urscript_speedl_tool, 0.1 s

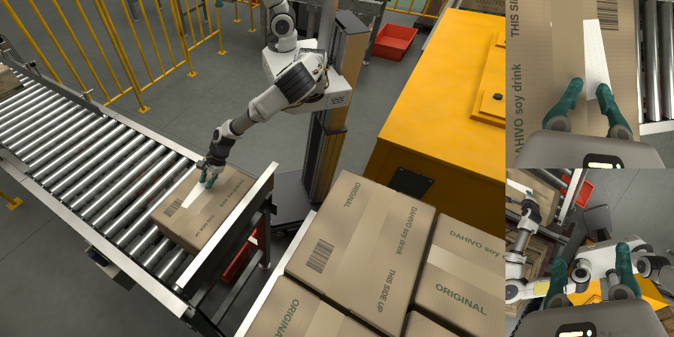R -124 313 936, 0 100 0, -19 0 98, 72. L -211 799 592, -45 81 -39, -66 0 75, 20. Camera 1836, -4 77 63, 100 5 0

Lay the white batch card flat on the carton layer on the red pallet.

speedl(in_tool([0.000, 0.000, 0.000, 0.00, 0.00, 0.00]), a=5) # right
rq_move(0) # right
speedl(in_tool([0.150, -0.060, 0.114, 0.00, 0.00, 0.00]), a=5) # left
rq_move(183) # left
